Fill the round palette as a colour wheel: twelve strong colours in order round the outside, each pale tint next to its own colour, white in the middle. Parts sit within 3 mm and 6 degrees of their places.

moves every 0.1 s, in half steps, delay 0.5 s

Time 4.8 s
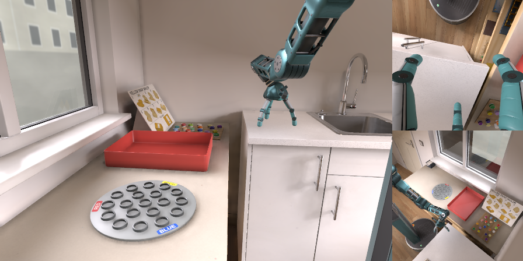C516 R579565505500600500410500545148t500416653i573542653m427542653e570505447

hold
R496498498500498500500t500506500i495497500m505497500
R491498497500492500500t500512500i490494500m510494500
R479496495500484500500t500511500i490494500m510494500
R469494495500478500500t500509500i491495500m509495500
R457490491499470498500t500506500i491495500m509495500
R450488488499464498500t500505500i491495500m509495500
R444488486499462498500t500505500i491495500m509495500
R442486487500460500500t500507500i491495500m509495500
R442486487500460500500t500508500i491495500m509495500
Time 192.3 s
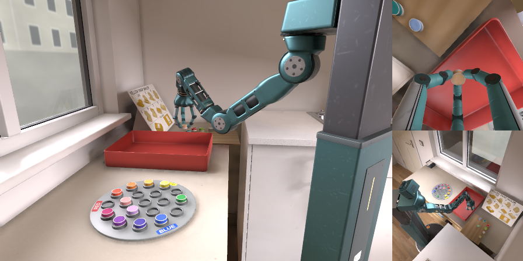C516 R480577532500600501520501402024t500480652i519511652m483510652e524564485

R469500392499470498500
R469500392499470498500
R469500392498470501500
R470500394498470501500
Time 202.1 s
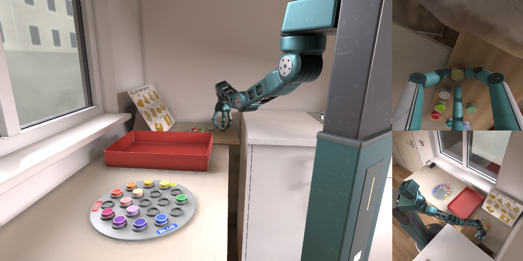C516 R535597601500600500479500402037t500473653i523513652m477513652e553547522

Rt500503500i498499500m502499500
R500502500t500506500i496498500m504498500
hold
Rt500505500i496498500m504498500
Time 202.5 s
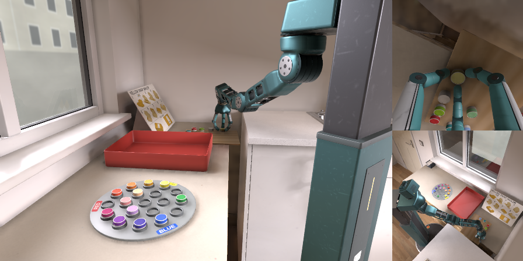C516 R535599601500600500479500402037t500473653i523513652m477513652e553547522

R500500500t500501500i498499500m504498500
Ri500500499
Ri500500499m501499500
Rt500506498i494496498m504498498
Rt500510496i489493496m508495496
Rm509495495
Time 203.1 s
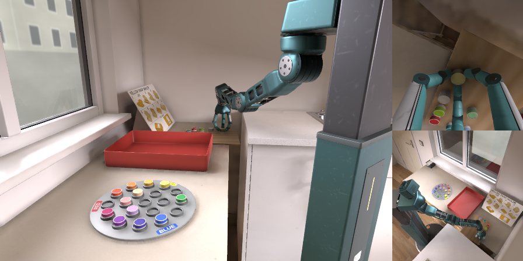C516 R535599601500600500479500402028t500479653i520512653m481511652e553547522

R500498500
R499490498i490494495
R498478497
R491466491
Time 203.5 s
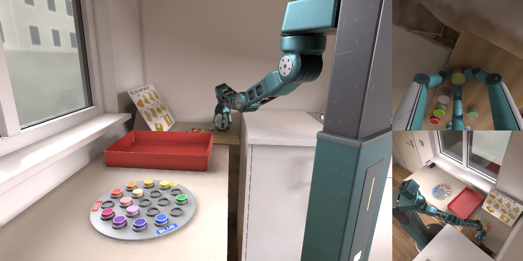C516 R535599601500600500479500402026t500480653i520511652m482510652e553547522

R484458484500498500500
R471452472500494500500
R457448459499490498500
R441448444499486498500
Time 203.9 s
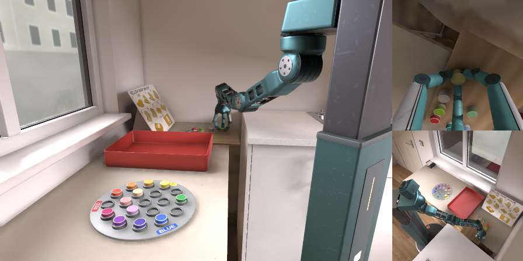C516 R535598601500600500479500402025t500480652i519511652m483510652e553547522

R430450432500484500500t500509496i488493495m510495496
R422460423500482500500t500510496i487492494m511494495
R421468421500480500500t500512495i486491493m512493494
R421478418497480500500
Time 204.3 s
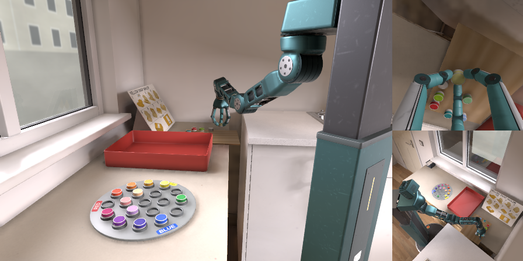C516 R530588596500600500483500401025t500480652i519511652m483510652e550549519

R422484416497480500500t500511495
R422490413497478500500i486491493
R424494412500478500500t500508497i490494496m508496497
R427498409500478500500
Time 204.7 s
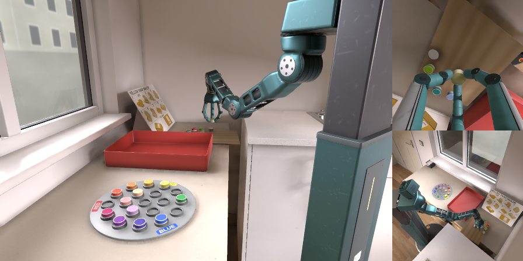C516 R515580581500600501495501400024t500480652i519511652m483510652e543554513

R429500408498478501500
R432502406497476500500
R435500404498476501500
R441500402500476500500
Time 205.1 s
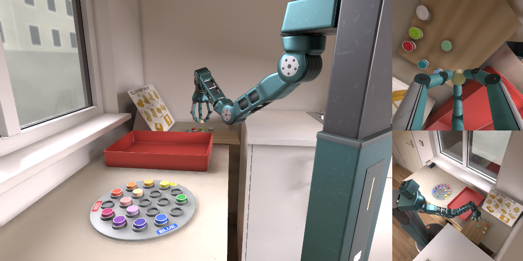C516 R499577563500600501511501401025t500480652i519511652m483510652e535558504

R444500398500476500500
R447500396499476498500
R451500395498476501500
R457500393498476501500
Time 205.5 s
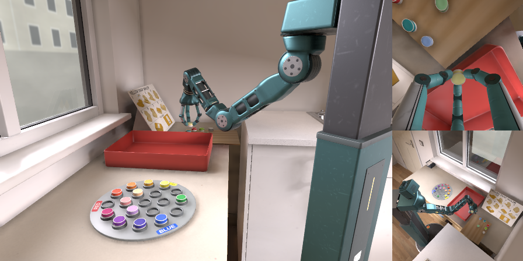C516 R485577544500600500527500404025t500480653i519511653m482510652e528562493

R463500391498476501500
R467500389499474498500
R470500387500474500500
R474500386500474500500
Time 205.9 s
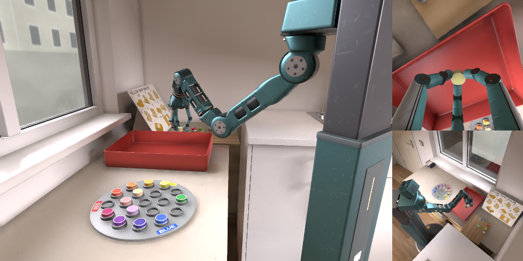C516 R474577522500600501543501410025t500480653i519511653m482510652e523565482

R479500386497474500500
R483500385497474500500
R488500384498474501500
R490500385500474500500
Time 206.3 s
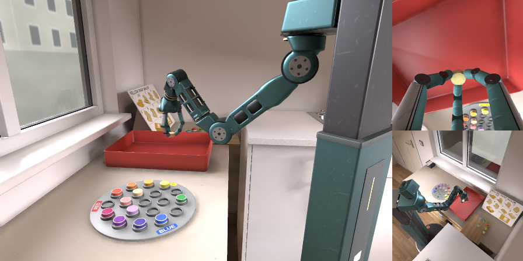C516 R467577500500600501558501419025t500480653i519511653m482510652e521567470

R493500385500472500500
R495506384499472498500
R498510385497472500500
R500516385498472501500
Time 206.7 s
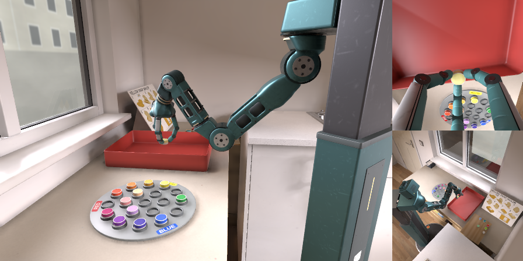C516 R464577476500600500572500431025t500480653i519511653m482510652e520569458

R502522387500474500500
R503532393500476500500
R503538403497478500500i490493495m509496496
R502544423497480500500
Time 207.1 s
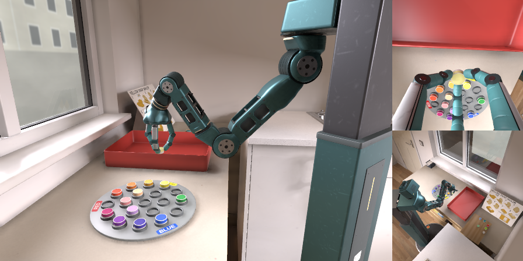C516 R463578452500600500584500446025t500480653i519511653m482510652e521570446

R503546444498486501500i489493495m510496496
R502540467500492500500
R501530484i490493495m509496496
R499516496
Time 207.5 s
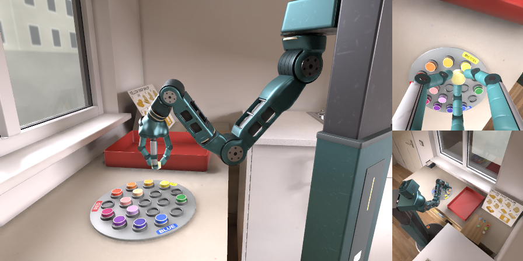C516 R463584430500600501593500462025t500480653i519511652m483510652e525573436

R500506500498500501500
hold
hold
R501512502
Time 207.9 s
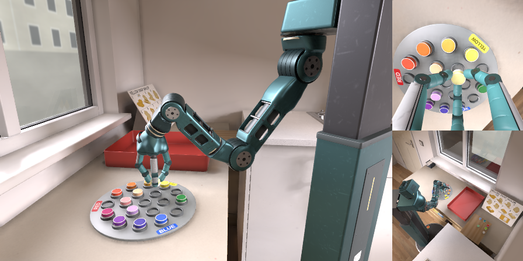C516 R464592422501600501595500469025t500480653i519511652m483510652e529575433

R501524502
R501528502
R498522501
R498516501i490493495m509496496
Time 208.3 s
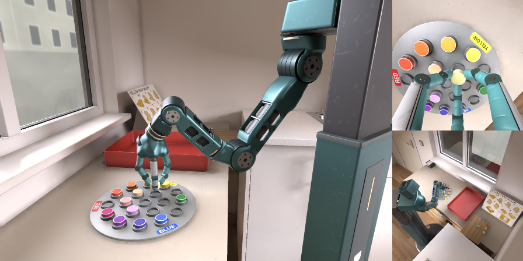C516 R464593422500600500595500469025t500480653i519511652m483510652e530576434

R500510500i490493495m509496496
Rm509496496
R500502500m509496496
Ri490493495m509496496
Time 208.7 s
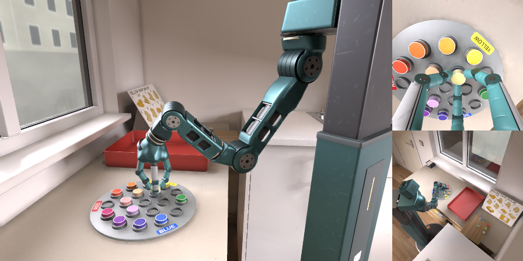C516 R464598422500600500595500469025t500480653i519511652m483510652e532577434

Ri490493495m509497496
Rt500509496i489492495m510496496
Ri489493495m509496496
Ri489493495m509496496
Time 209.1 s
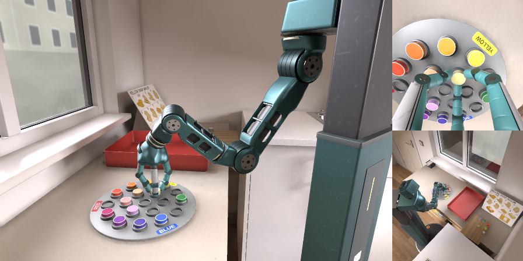C516 R463599422500600500595500469025t500480653i519511652m483510652e532578435

Rt500510496i488492494m511495495
Rt500506497i492495496m507497497
Rt500501500i499499500m501499500
R500500500t500499500i501500500m499500500
Rt500499500i501501500m498501500
Rt500498500i501501500m498501500
Rt500497500i502501500m498501500
Rt500495499i503502499m496502500
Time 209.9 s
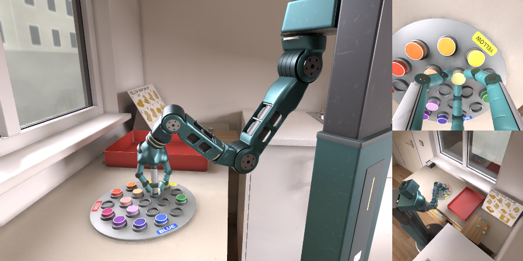C516 R463599422500600500595500469025t500480653i520511652m483510652e532578435

Rt500496500i502501500
Rt500497500
Rm499501501
R501496502
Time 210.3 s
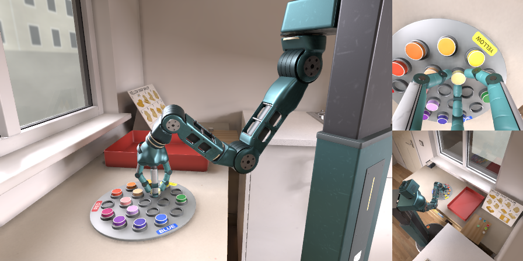C516 R463599422500600500595500469030t500477653i521512653m480511652e532578435

R501488502
R499478506
R499466513500502500500
R500454524500506500500
R498446543500510500500
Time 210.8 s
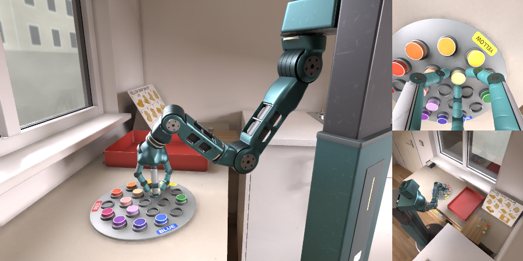C516 R463599422500600500595500469037t500473653i524514653m477513652e532578435

R497444563500514500500
R497446583500520500500
R499452596502524499500
R497462604502526499500
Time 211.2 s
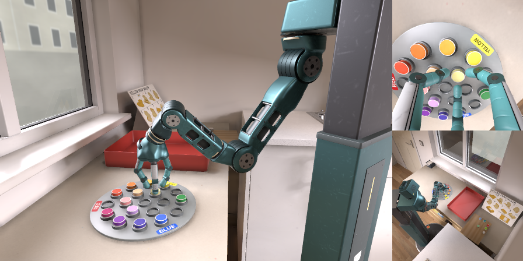C516 R463594424500600500595500468037t500473653i524514653m477513653e530576435

R499472608500526500500
R502482611500526500500
R505488611500526500500
R506494613502526499500
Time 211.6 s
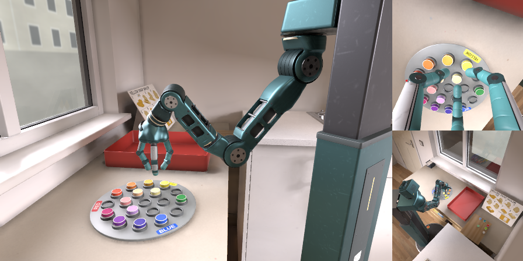C516 R463583438500600500590500457037t500473653i524514653m477513653e523572440

R507498612502526499500
R512500611502526499500
R515500612501526502500
R519500611501526502500
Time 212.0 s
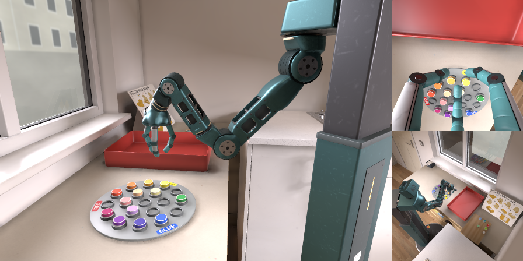C516 R463578460500600500581500441037t500473653i524514653m477513653e520570451

R522500612501526502500
R525500609502526499500
R528500607502526499500
R533500606500524500500
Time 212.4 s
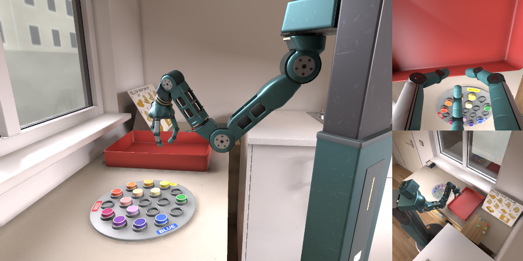C516 R465577483501600500569499427037t500473653i524514653m477513653e520568463

R537498606501524502500
R542498605503524500500
R545500603502524499500
R548500601500524500500
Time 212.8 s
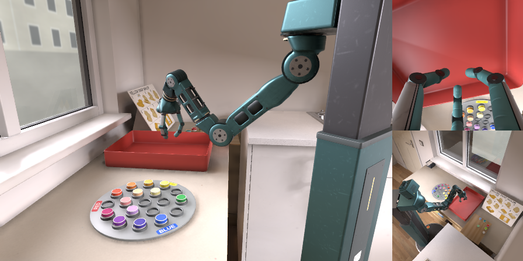C516 R469577505500600500554500416037t500473653i524514653m477513653e522566475

R550500599500522500500
R553500597500522500500
R554500599503522500500
R557502596503522500500
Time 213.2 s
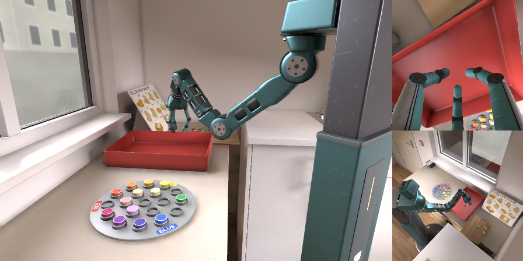C516 R477577527500600500539500408037t500473653i524514653m477513653e525564486

R559508595502522499500
R560516593500520500500
R559526588501520502500
R556538583503518500500
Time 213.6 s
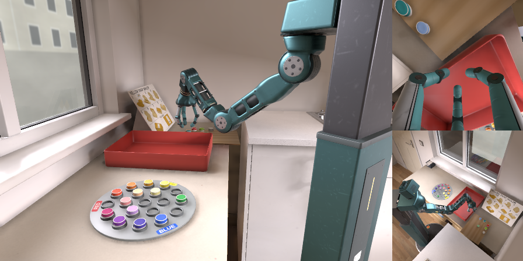C516 R487577547500600499523499403037t500473653i524514653m477513653e530560497

R548546572502514499500
R538550554502512499500
R525550536
R513542518501504502500
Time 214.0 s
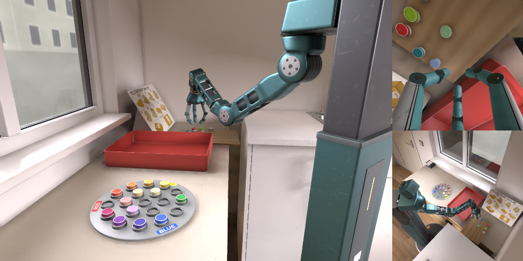C516 R499580567500600499509499400037t500473653i524514653m477513653e536556507

R505528507
R501512502
R500504500
hold
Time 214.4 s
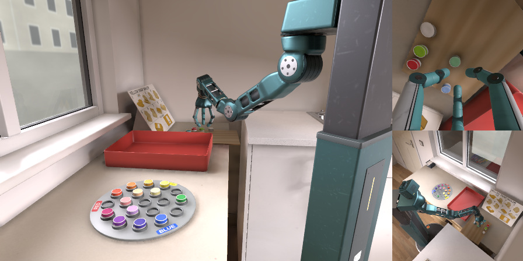C516 R508589581500600500499500400037t500473653i524514653m477513653e541555511

hold
R500510500
R502520499
R502524499
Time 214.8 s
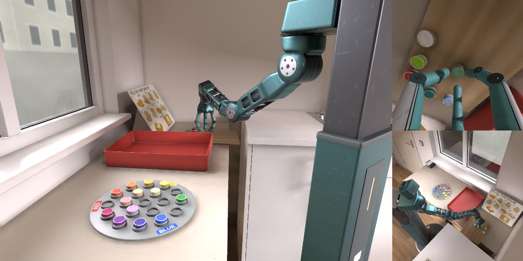C516 R509594582500600500498500400037t500473653i524514653m477513653e542556511

R500518500
R500514500
R500510500
hold
hold
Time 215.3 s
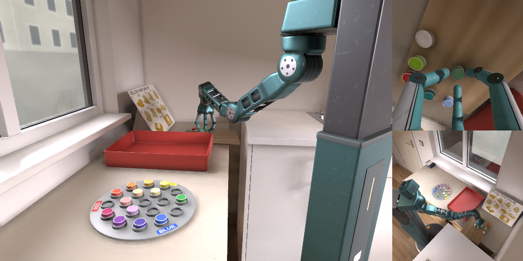C516 R509597582500600500498500400037t500473653i524514653m477513653e542557510

hold
Rt500506500i495497500m505497500
hold
Rt500506500i495497500m505497500
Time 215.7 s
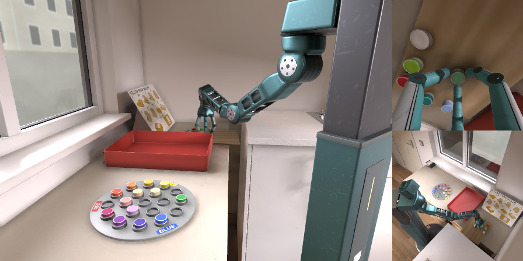C516 R509599582500600500498500400037t500473653i524514653m477513653e542557510

Rt500506500i495497500m505497500
Rt500501499i499499499m505497499
Rt500505498i494496497m506497497
Rt500509496i488493494m510494494
hold
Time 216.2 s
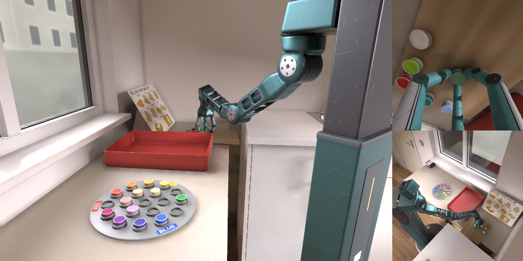C516 R509599582500600500498500400028t500478653i520511653m481511653e542557510

R499494498
R499486498
R497472495
R494462492502498499500m509495496
R485452481500496500500
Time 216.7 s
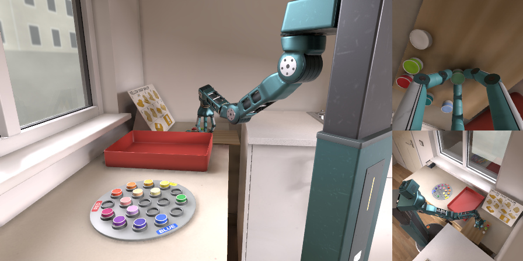C516 R509599582500600500498500400025t500479653i519511653m483510652e542557510

R473442468499492498500
R460440450499488498500
R446442433500484500500
R439452423500482500500t500509496i488493494m511494495
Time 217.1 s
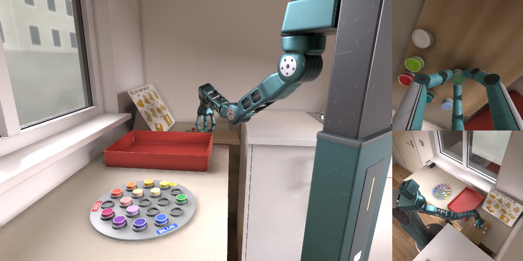C516 R509596582500600500498500400025t500479653i519511653m483510652e542557510

R434464416500480500500t500510495i487492493m512493494
R433478410499480498500t500511494i485491492m513493493
R433488408497480500500t500510495i487492493m512493494
R435494406497478500500t500508497i490494495m509495496
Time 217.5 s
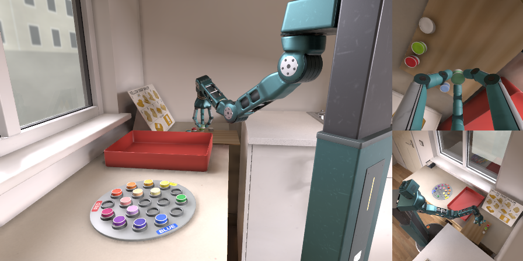C516 R503584574500600500504500400025t500479653i519511653m483510652e537556507

R438500404498476501500
R441502402500476500500i490493495
R443500401500476500500
R446500398500478500500
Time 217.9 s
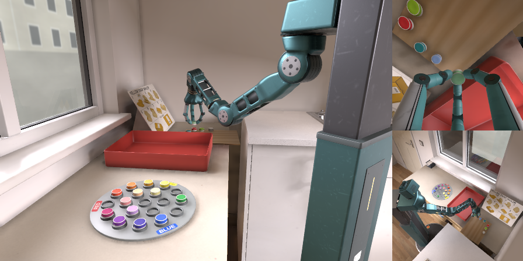C516 R490578556500600501518501402024t500480652i519511652m483510652e529558499

R451500398498478501500
R456500394497476500500
R460500394497476500500
R466500392500476500500
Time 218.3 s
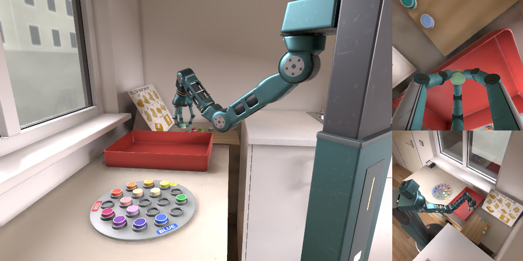C516 R477577537500600501534501406025t500479652i519511652m483510652e524561488

R472500390500476500500
R478500388500474500500
R483500388497474500500
R487500387498474501500
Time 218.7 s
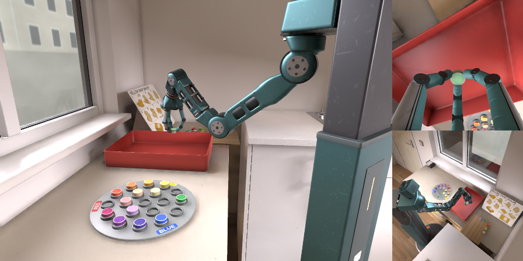C516 R467577515500600500549500413025t500479652i519511652m483510652e520564477

R493500385500476500500
R500500385499476498500
R504500387499474498500
R507500388498474501500
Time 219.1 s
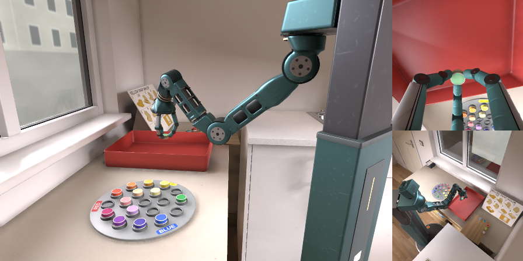C516 R462577493500600501564501423025t500479652i519511652m483510652e518566465

R512504387498472501500
R514506388499472498500
R517510388499472498500
R520516389500474500500
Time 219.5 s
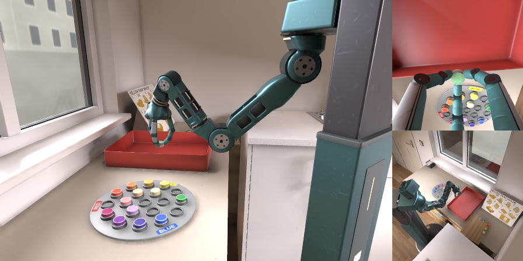C516 R461577469500600501576500435025t500479652i519511652m483510652e519569453

R522520392498474501500
R523526394497474500500
R522532399499474498500
R520540413500478500500
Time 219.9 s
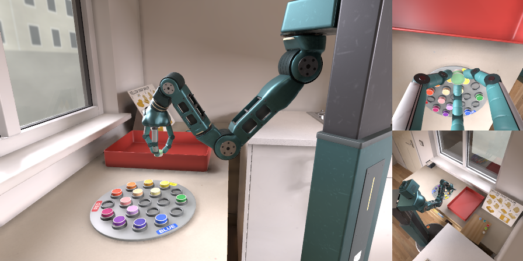C516 R464578446500600501587500451025t500479652i519511652m483510652e522571441

R516542433500482500500
R512542455498488501500i489492495m510495496
R506534477i490493495m509495496
R501524492i490493495
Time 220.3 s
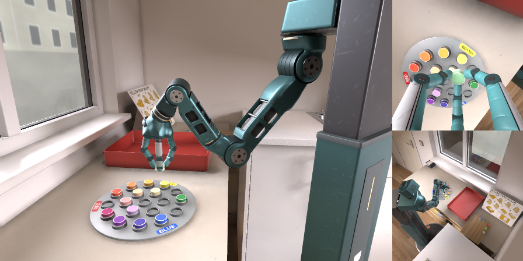C516 R468583424500600500595500469025t500479652i519511652m483510652e528574432

R500510497499500498500i490493495
Ri490493495
Ri490493495
Ri490493495
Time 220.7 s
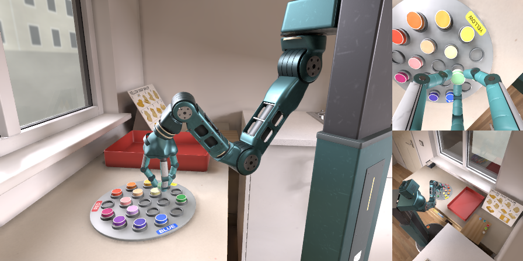C516 R471591411500600501598500480025t500479652i519511653m483510652e534577429

R500506500i490493495
R500516503i490493495
R500524503i490493495
R501524502i490492495
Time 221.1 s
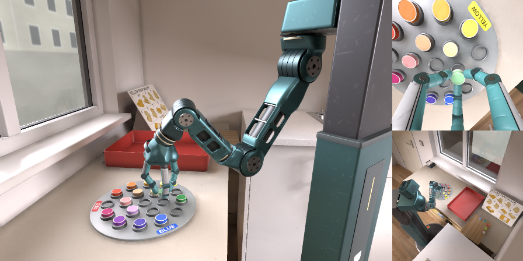C516 R471593410501600500598500480025t500479652i519511653m483510652e534577429

R500520500i490492495
R500514500i490492495
R500508500i490492495
R500502500i490492495
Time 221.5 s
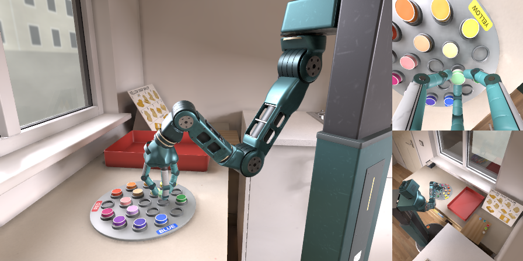C516 R471596411501600500598499480025t500479652i519511653m483510652e536578430

Ri490492495
Ri490492495
Ri490492495
Rt500504499i495496498m505498498
